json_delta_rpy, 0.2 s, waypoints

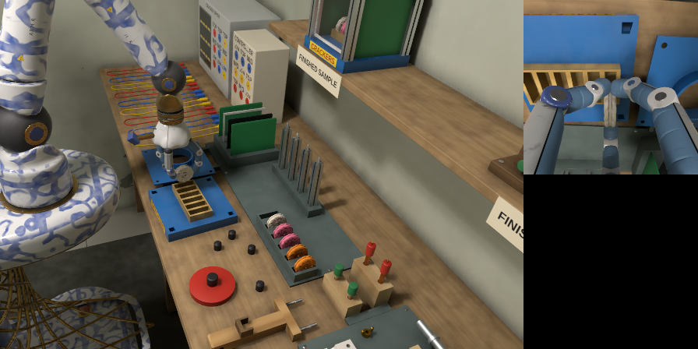R 362 -7 85, -1 0 -100, 45 89 0, 32, tips 0 -8 146, 6 4 146, -49 28 148. Base. Camera 168 -888 737, 36 72 -59, 91 -40 7

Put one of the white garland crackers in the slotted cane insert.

{"arm": {"position": {"x": 0.0, "y": 0.3, "z": -2.0}, "rotation": {"roll": 0.0, "pitch": -0.2, "yaw": 0.3}, "grip": 0.12, "thumb": {"thumb_x": 0.0, "thumb_y": 3.1, "thumb_z": -1.6}, "index": {"index_x": -4.2, "index_y": -1.1, "index_z": -2.0}, "middle": {"middle_x": 3.7, "middle_y": -2.4, "middle_z": 0.3}}, "base": {"forward": 0.1, "left": -0.1, "turn_left": 0.0}}
